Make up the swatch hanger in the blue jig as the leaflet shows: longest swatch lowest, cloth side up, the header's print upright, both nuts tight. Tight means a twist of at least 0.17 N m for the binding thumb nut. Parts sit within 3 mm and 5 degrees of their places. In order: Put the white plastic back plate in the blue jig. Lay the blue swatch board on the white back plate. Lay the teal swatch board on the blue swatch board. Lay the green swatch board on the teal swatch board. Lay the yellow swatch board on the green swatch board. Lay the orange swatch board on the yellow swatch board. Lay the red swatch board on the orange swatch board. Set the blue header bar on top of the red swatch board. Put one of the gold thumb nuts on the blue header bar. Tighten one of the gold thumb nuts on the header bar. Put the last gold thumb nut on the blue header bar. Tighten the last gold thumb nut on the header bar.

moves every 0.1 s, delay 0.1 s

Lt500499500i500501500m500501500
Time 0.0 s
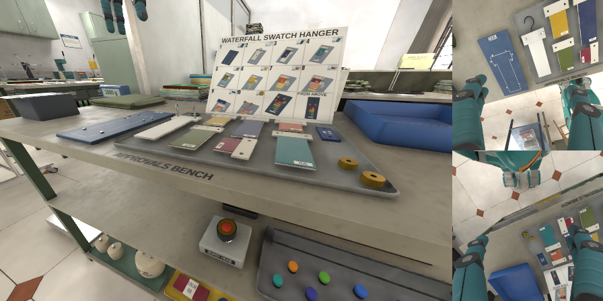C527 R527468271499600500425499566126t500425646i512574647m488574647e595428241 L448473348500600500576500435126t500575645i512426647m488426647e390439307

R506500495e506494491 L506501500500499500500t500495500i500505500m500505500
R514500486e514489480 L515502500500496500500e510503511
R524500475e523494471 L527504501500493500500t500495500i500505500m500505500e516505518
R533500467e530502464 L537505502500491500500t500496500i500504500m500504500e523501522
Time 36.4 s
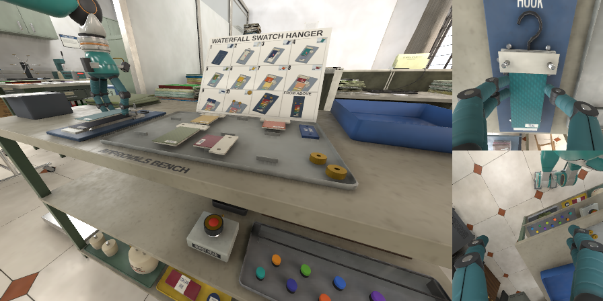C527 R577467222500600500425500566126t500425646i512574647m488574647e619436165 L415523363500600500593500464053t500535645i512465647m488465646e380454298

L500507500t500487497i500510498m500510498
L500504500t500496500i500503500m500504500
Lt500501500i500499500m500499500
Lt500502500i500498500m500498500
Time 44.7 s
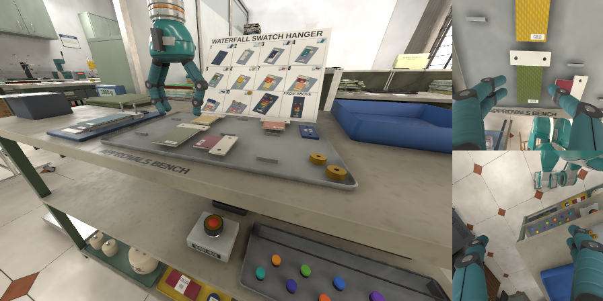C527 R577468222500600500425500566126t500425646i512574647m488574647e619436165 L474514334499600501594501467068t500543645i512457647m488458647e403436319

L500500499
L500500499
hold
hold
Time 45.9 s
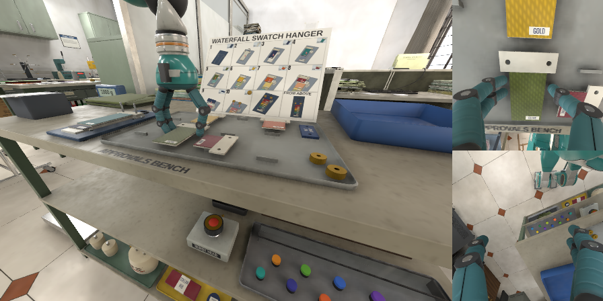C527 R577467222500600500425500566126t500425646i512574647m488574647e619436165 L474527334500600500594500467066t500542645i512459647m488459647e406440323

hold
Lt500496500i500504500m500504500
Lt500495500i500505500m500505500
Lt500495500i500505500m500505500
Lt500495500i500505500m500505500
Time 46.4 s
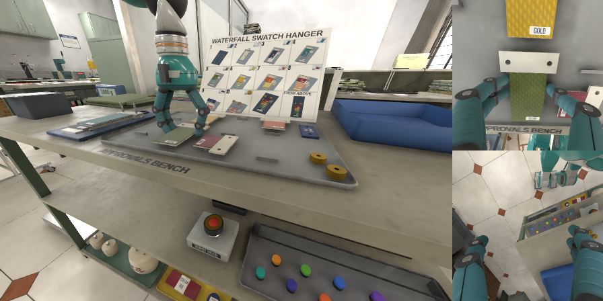C527 R577467222500600500425500566126t500425646i512574647m488574647e619436165 L474527334500600500594500467059t500538645i512462647m488462647e406440323

Lt500495500i500505500m500505500
Lt500501500i500501500m500505500
Lt500494499i500504499
Lt500487497i500509498m500508498
Lt500481496i500513498m500511498
Li500512498m500512498
Lt500482497i500513498m500513498
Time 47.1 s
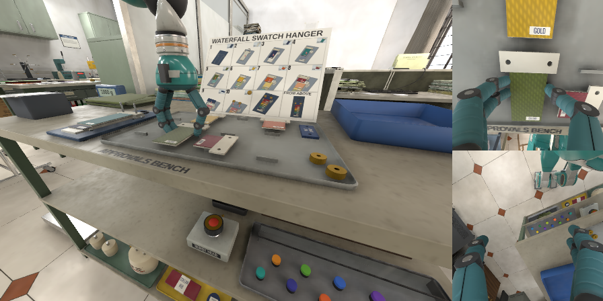C527 R577467222500600500425500566126t500425646i512574647m488574647e619436165 L474527334500600500594500467053t500536645i512465646m488466647e406440323

Lt500483496
hold
L500498500
L500488500
L499477501
L491467504e487492485
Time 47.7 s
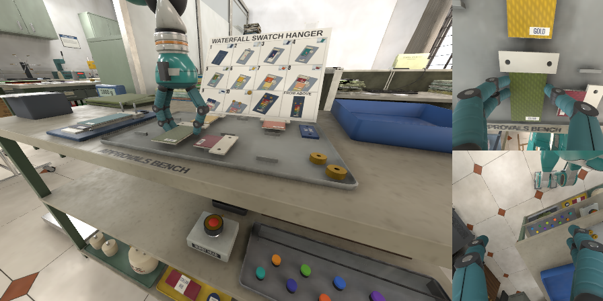C527 R577467222500600500425500566126t500425646i512574647m488574647e619436165 L474525334500600500594500467053t500535645i512465647m488465647e405439322

L482463508
L469475515
L457492521
L452500524
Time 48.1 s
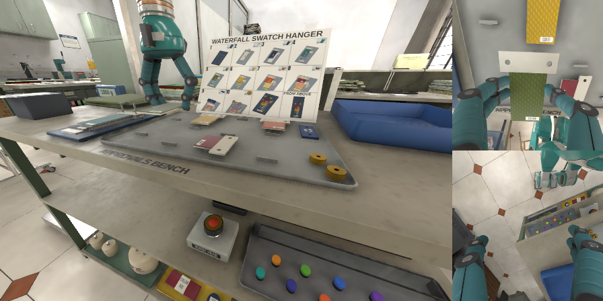C527 R577468222500600500425500566126t500425646i512574647m488574647e619436165 L467512337501600500594500467053t500535645i512465647m488465647e398435313

L451501524500501500500e485494473
L451501523e487496476
L452501523e490497480
L452501524500501501500e493497485
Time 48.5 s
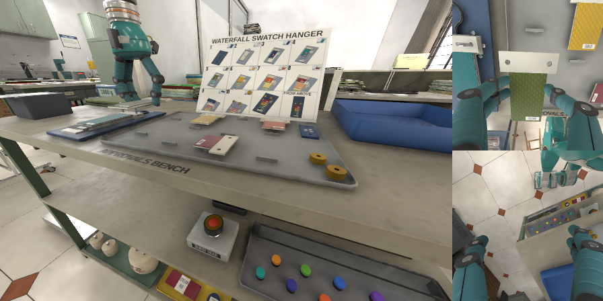C527 R577467222500600500425500566126t500425646i512574647m488574647e619436165 L445512347501600500594499466053t500535645i512465647m488465647e391432300

L452502524e495499490
L454502523e496500493
L458502521501501500500
L468502516
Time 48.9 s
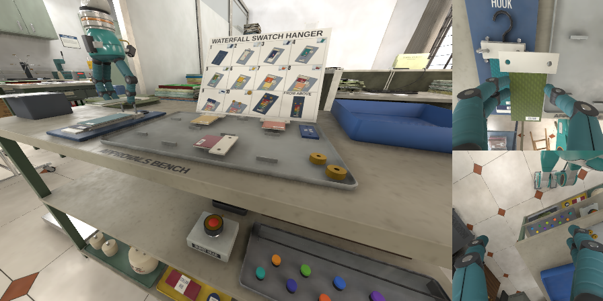C527 R577467222500600500425500566126t500425646i512574647m488574647e619436165 L424513357500600499594499466053t500535645i512465647m488465647e388431296

L479503510
L491502505
L498501501
L500500500
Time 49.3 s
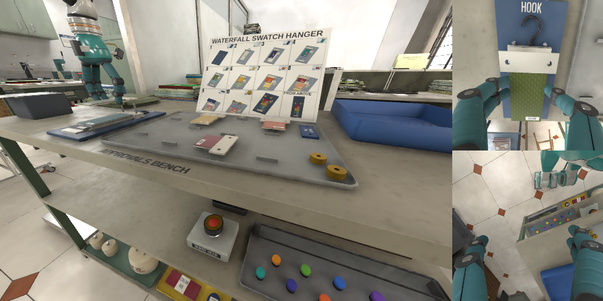C527 R577467222500600500425500566126t500425646i512574647m488574647e619436165 L414514362500600500594500465053t500535645i512465647m488465647e388431296

hold
hold
L501503502500501500500
L503506504
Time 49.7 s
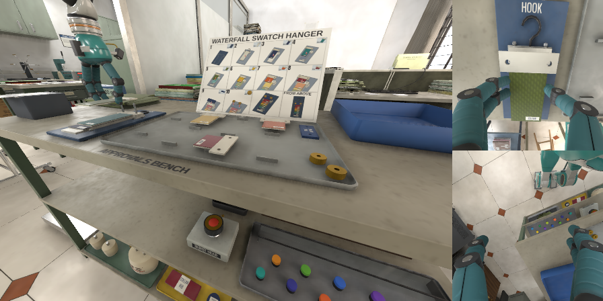C527 R577467222500600500425500566126t500425646i512574647m488574647e619436165 L414514362500600500594500465053t500535645i512465647m488465647e388431296

L503508503
L501507501
L500506500
L500505500
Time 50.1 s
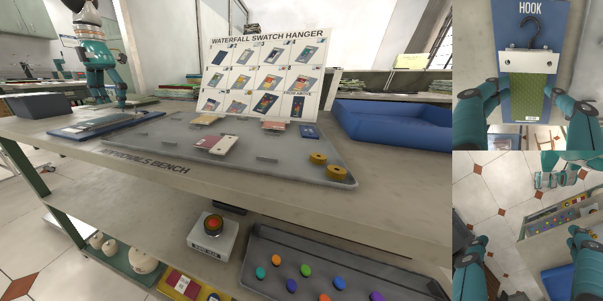C527 R577467222500600500425500566126t500425646i512574647m488574647e619436165 L415517363500600500593500464053t500535645i512465646m488465647e389432298

hold
hold
hold
L500508500
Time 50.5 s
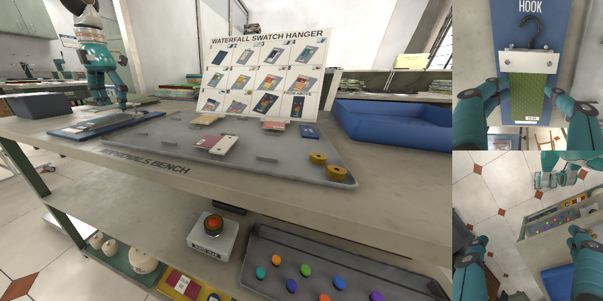C527 R577467222500600500425500566126t500425646i512574647m488574647e619436165 L415518363500600500593500464053t500535645i512465647m488465647e389432298

L500516500
L500516500
L500512500499500500500t500487498i500510499m500511498
Lt500496500i500504500m500504500
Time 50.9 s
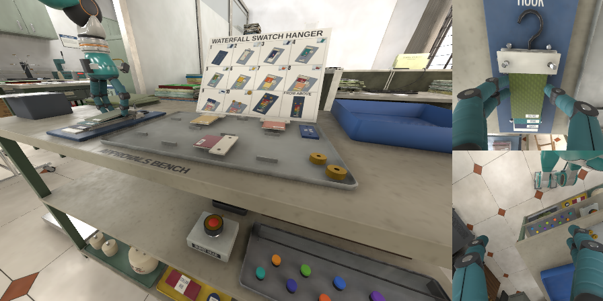C527 R577467222500600500425500566126t500425646i512574647m488574647e619436165 L415523363500600500593500464053t500535645i512465647m488465647e390432300

Lt500501500i500499500m500499500
Lt500502500i500498500m500498500
Lt500503500i500497500m500496500
Lt500503500i500497500m500496500
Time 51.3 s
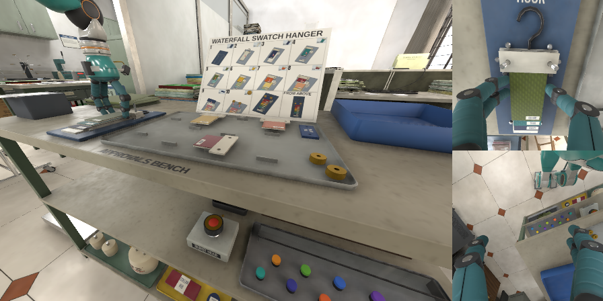C527 R577467222500600500425500566126t500425646i512574647m488574647e619436165 L415524363500600499593499464057t500538645i512463647m488464647e390433301

Lm500497500
hold
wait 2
L500488500t500503500i500497500m500497500e496501494
L502476500
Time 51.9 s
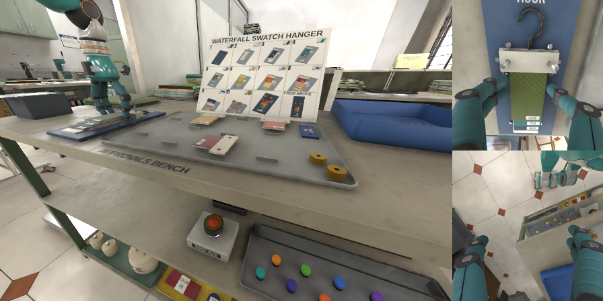C527 R577467222500600500425500566126t500425646i512574647m488574647e619436165 L415524363500600499593500464062t500540645i512461647m488461647e390433301

L513470500
L527472500500500500500
L541482501
L551495500500499500500
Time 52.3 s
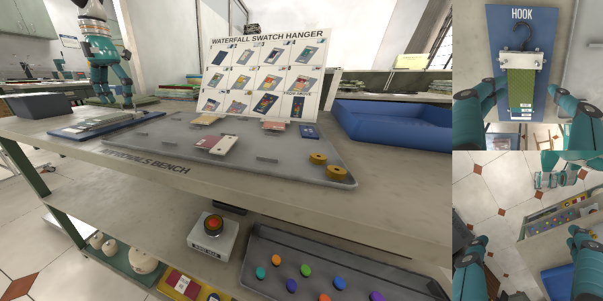C527 R577467222500600500425500566126t500425646i512574647m488574647e619436165 L419514363500600500593500464067t500543645i512459647m488458647e390432299

L555501500
L555501501500499500500
L556501501500499500500
L555501501500499500500
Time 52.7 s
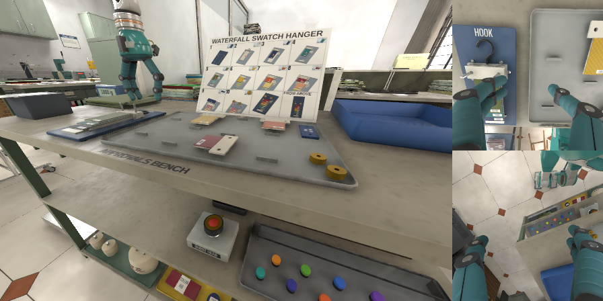C527 R577467222500600500425500566126t500425646i512574647m488574647e619436165 L444511364500600500594500465067t500543645i512458647m488458647e396434309

L555503500
L555505500500499500500
L551509501
L546512501
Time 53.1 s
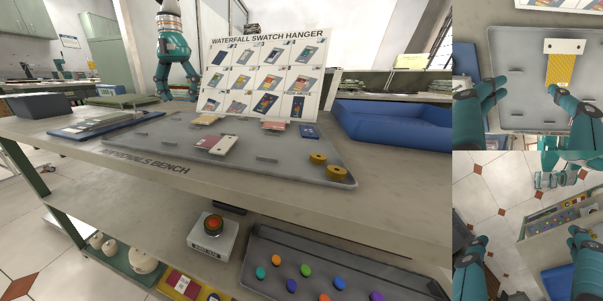C527 R577467222500600500425500566126t500425646i512574647m488574647e619436165 L468513364500600500594500467067t500543645i512458647m488458647e407439324

L535512500500499499500
L523509500e517505511
L511505500
hold
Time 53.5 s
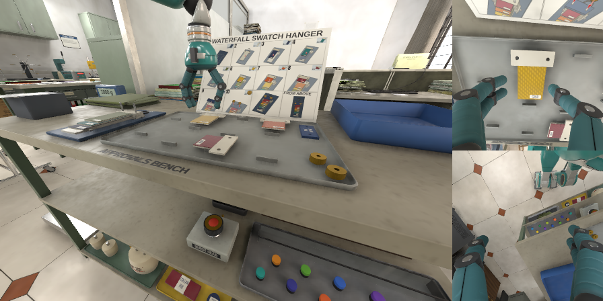C527 R577467222500600500425500566126t500425646i512574647m488574647e619436165 L482517364500600500595500468067t500543645i512458647m488458647e417444332

hold
hold
hold
L500509500t500499500i500501500
L500518499m500501500
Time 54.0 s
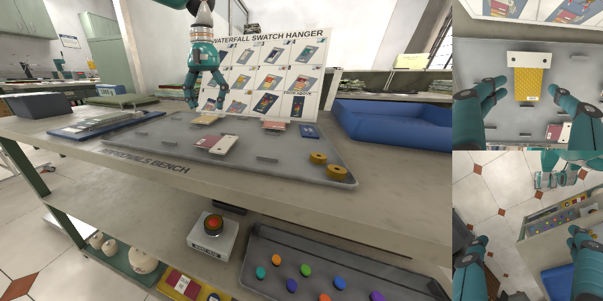C527 R577467222500600500425500566126t500425646i512574647m488574647e619436165 L484518365500600500595500468067t500543645i512458647m488458647e418444333

L500520499
L500516500
L500512500
L500507500
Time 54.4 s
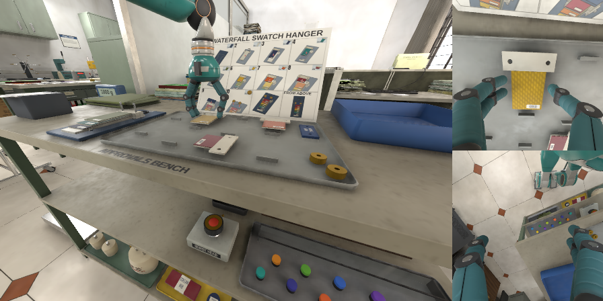C527 R577467222500600500425500566126t500425646i512574647m488574647e619436165 L484525364500600500595500467066t500542645i512459647m488459647e419446334

hold
hold
Lt500496500i500504500m500504500
Lt500495500i500505500m500505500
Lt500495500m500505500
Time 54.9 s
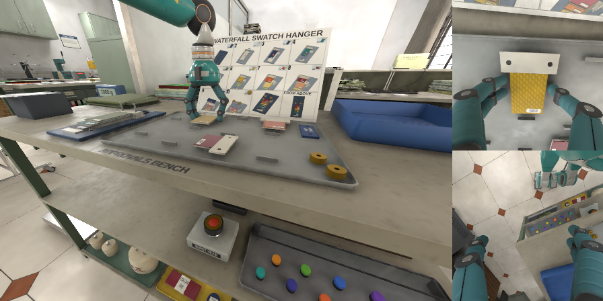C527 R577467222500600500425500566126t500425646i512574647m488574647e619436165 L484527364500600500595500468065t500541646i512459647m488459647e419447334

Lt500495500i500505500m500505500
Lt500495500i500505500m500505500
Lt500499500i500505500m500505500
Lt500496499i500503499m500503499
Lt500489498i500507499m500507499
